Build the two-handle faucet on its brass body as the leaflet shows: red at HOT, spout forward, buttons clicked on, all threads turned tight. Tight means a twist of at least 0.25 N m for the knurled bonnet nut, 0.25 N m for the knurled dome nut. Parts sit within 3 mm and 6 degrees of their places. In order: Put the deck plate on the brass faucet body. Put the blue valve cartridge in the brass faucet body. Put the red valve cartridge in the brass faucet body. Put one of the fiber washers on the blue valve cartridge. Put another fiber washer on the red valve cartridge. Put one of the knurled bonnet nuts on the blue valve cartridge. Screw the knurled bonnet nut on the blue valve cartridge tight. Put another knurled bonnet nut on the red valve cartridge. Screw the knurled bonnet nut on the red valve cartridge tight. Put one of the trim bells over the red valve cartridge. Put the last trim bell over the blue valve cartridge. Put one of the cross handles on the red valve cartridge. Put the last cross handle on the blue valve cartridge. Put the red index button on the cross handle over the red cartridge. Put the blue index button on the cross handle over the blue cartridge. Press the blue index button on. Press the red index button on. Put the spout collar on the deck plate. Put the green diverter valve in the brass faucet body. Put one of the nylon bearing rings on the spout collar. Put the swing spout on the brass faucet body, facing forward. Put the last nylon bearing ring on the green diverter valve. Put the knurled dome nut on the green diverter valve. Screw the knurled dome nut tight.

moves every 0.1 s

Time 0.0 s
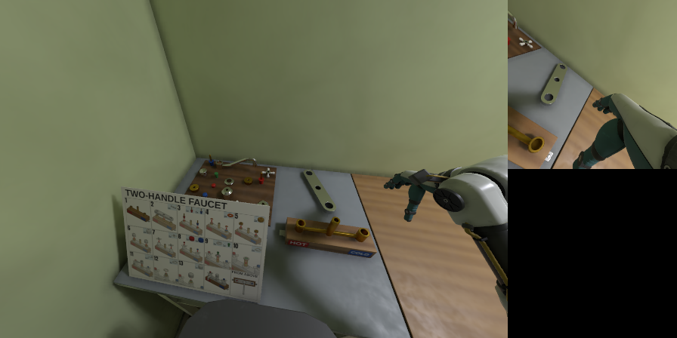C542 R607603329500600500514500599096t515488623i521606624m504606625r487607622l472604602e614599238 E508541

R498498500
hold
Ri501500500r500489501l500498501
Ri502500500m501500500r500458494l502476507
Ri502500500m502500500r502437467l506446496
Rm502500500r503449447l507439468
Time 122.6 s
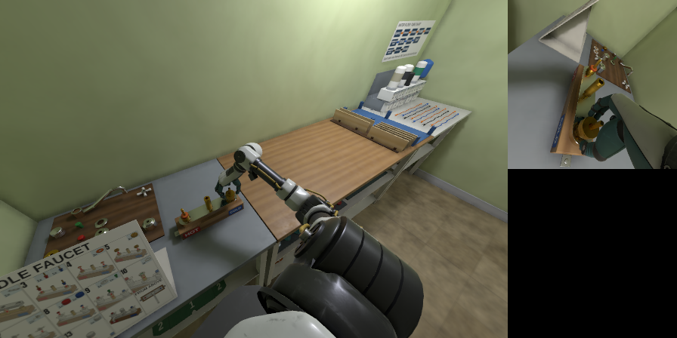C542 R473648372500600501406501466046t515516625i523577625m506577625r490540566l479539560e544613322 E452542

R499497499500460500500t500505500i500495500m500495500
R500497499500470500500t500505500i500495500m500495500
R500498498500483500500t500501500i500499500m500499500
R501498498500500500500t501515497i499493499m500494498r500500498l501501498
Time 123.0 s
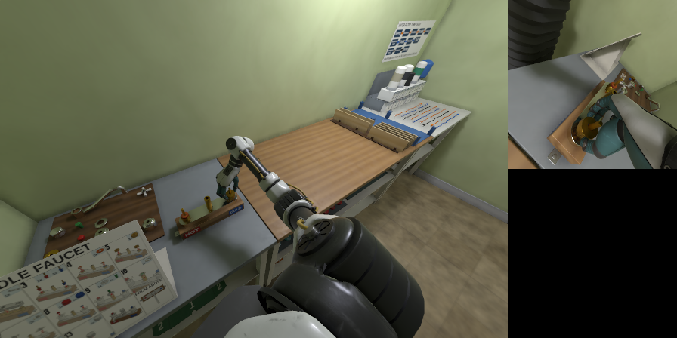C542 R473648372499600500430500428036t516521625i524573625m506571625r490540566l478539560e530611326 E452542

R501498499500516499500t502527492i498487497m499489496r500500497
R501499499500529499500t502529491i498487497m499488496l501500497
R500498499500539500500t503526492i498485497m500487496r500500497l500500497
R500498498501546501500t502520495i499488498m500490498r500500497
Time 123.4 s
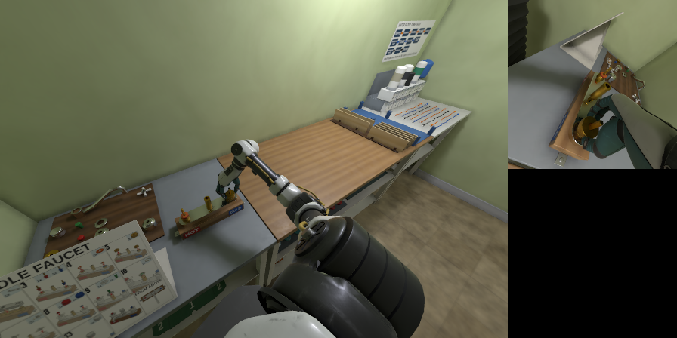C542 R473648372501600500408500461032t515524624i524572625m506571625r490540563l479539557e542612323 E452542

R500498498501548501500m500490497r500500497l501500498
R499498498500547500500t502518496i499490498m500492498r500500497l501501498
R499499499500548500500t502512497i498493498m500494498l500501498
R499498499500548500500t502510498i499494499m500495499r500501497l500500498
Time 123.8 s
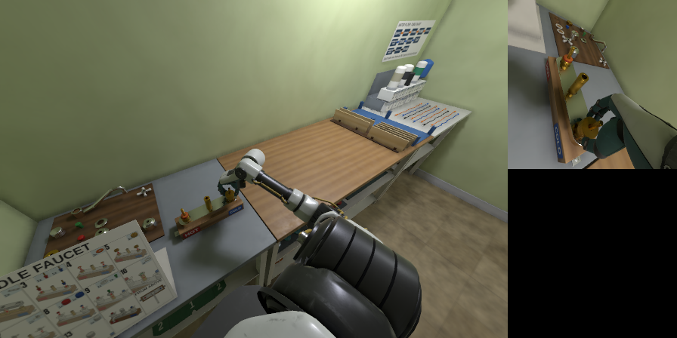C542 R473648372500600500405500531033t514523624i524571625m506570625r490540560l479540554e554616314 E452542

R499498499500549500500t502509498i499496499m500497499l500500498
R499498499501550500500i499495499m500496499r500501498l500501498
R499498499501551500500t503511498
R499498500500551499500t503512498i499494499m500495499r499501499
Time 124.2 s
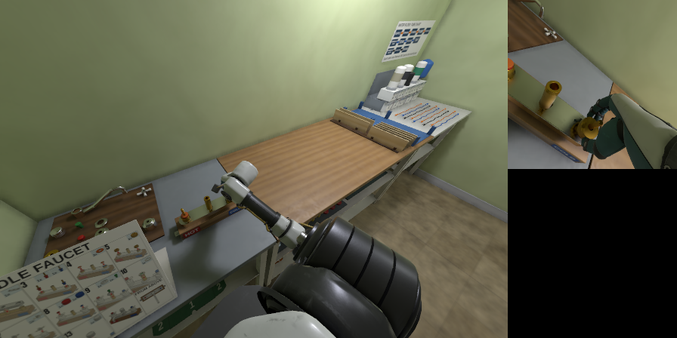C542 R473648372499600500450499587034t515522624i524572625m506570625r490541557l479541552e539630299 E452542

R499498500500552499500t503513497m500495498l500501499
R498498500500552499500t502514497r499501499
R498498500499552499500i499494499r500501499
R498498500499549499500m500496499
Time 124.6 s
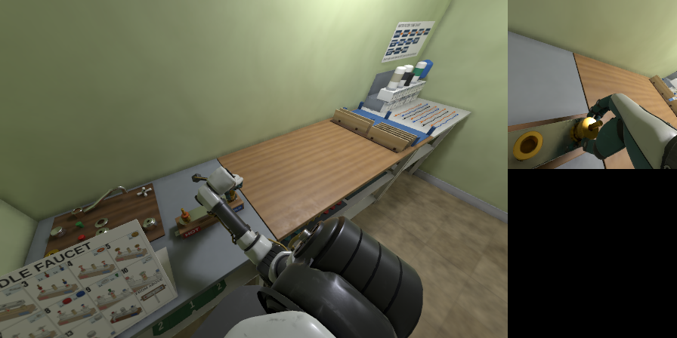C542 R474648373499600500515500599034t514521624i524571625m506570625r490542556l478542551e514633292 E452542

R499498500500546499500t503513498i499495499
R499497499500536499500t502506499i500498499m500498499
R499497499500525499500t501500500i500501500m500501500
R499497500499514499500t501498500i500503500m500503500
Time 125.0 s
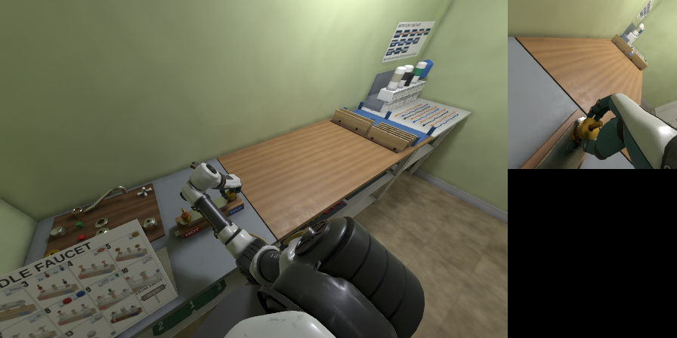C542 R474648373499600501571499570035t513520625i524571625m506570625r490542556l478542551e502629295 E452542

Rt501496500i500505500m500505500
R499498498t501495500i500506500m500506500r500499502l500499501
R499498497500501500500m500505500r500498506l501498505
Rt501499500r500500505l500498504
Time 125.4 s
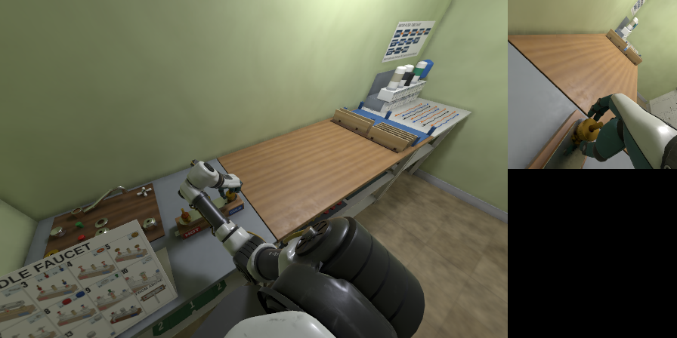C542 R474648373500600501575500567047t514515625i524577625m506576625r490541558l478541552e500628295 E452542

Rr500499503l501498504
R500499499r500500502l500499504
R500499499500494500500r500500502l501499504
R500499499500487500500r500500502l500500503
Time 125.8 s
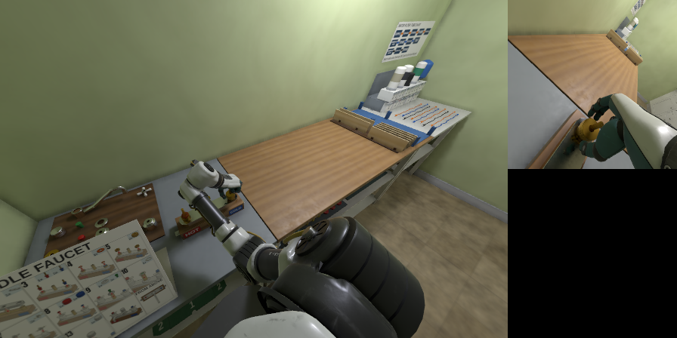C542 R474648373500600501573500569047t515515625i524577625m506577625r490541562l478539558e501628295 E452542

R500499498500476500500r500500502
R501499498500465500500r500500502
R501498498500457500500r500500502
R500498499500452499500
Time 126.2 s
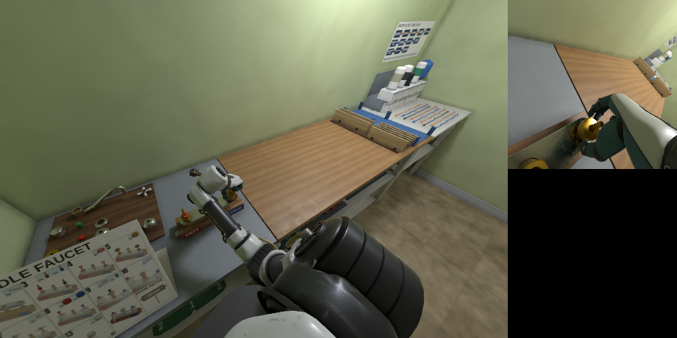C542 R474648373500600500532500595047t515515625i524577625m506577625r490541565l478539559e512633291 E452542

R500498499501449500500r500499501
R500498499500449500500
R500498499500449500500
R499498499500449500500
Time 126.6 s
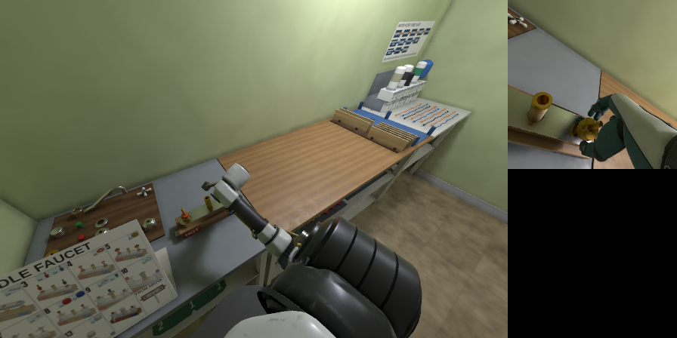C542 R474648373501600501457500590047t515515625i524577625m506577625r490540566l478539559e536631298 E452542

R499499498500451501500
R499499498499451501500
R499498499499452500500
R499498500499453500500
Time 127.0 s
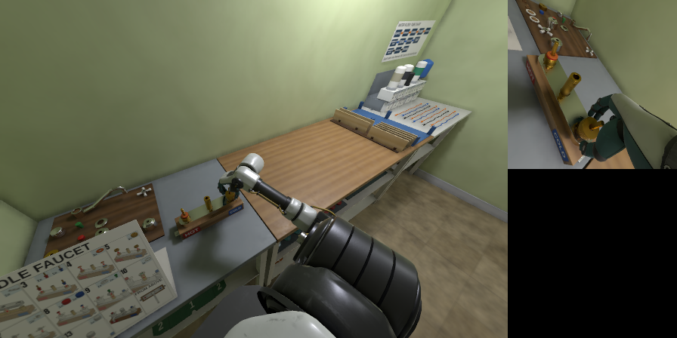C542 R473648372501600501407500536047t515515625i524577625m506577625r490540566l478539559e553617312 E452542

R499498501499453500500
R500498501499452500500
R500498500500453500500t500506500i500495500m500496500
R499498499500455500500
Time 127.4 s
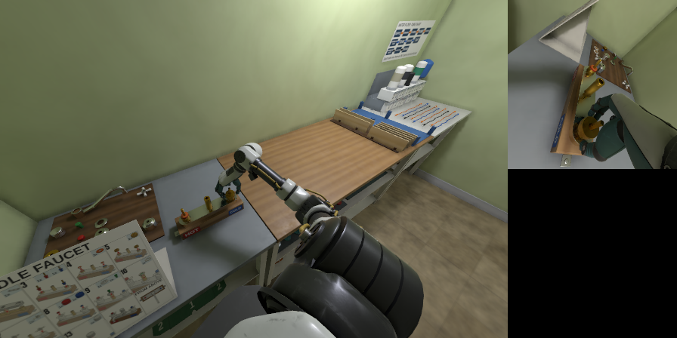C542 R473648372501600501406501466045t515516625i524576625m506577625r490540566l478539559e544613322 E452542

R499498499499460500500i500495500m500496500
R499498499499470500500t500505499i500495500m500496500
R500498499500483500500t500504500i499500500m500496501
R501498498501499500500t500509498i499496499m500497499r500500499
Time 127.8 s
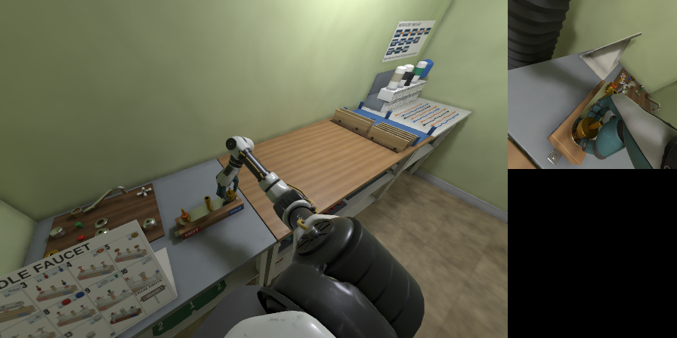C542 R473648372499600500430500428036t516521624i524573626m506571625r490540566l478539559e530611326 E452542

R501498498500515500500t501522494i499489497m500492497r500500497l501501498
R501498499500530500500t502531490i499484496m500488495
R500498499500540500500t504526492i499486497m500489496r500500497l501501497
R500497498500545500500t504525493m499488496r500500497
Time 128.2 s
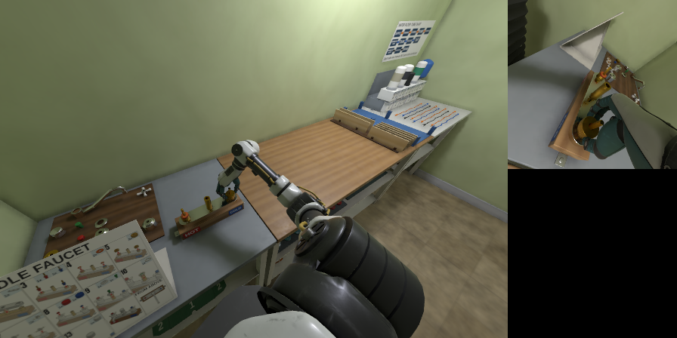C542 R473648372500600500408500461032t514524624i524572625m507571624r490540563l479540557e542612323 E452542

R500497498501548500500t504522494i498487497m499489497l500500498
R499498498501548500500t504520495i498488498m499491498r500500497l500500498
R499497499500548501500t504516496i498491498m500493498l500500498
R499497499500548501500t504515497m500494498r500501497l500501498
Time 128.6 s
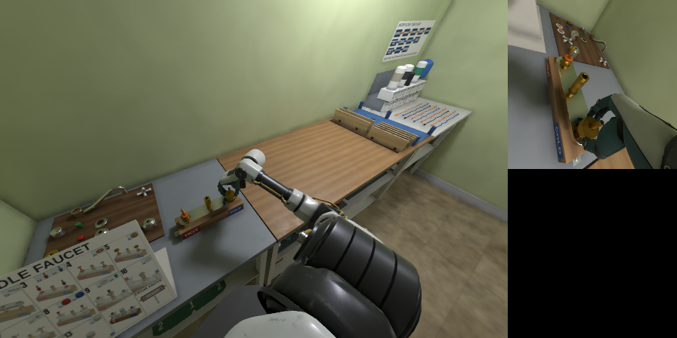C542 R473648372500600500405500531033t514523624i524572625m506570625r490540560l479540554e554616314 E452542

R498498499501549500500t504512498i499493499m500495499l500501498
R498497499501550499500r500501498l500501498
R499497499501551499500t503512498m500496499l500501498
R499498500500551500500t503511498i499494499m500497499r500501499
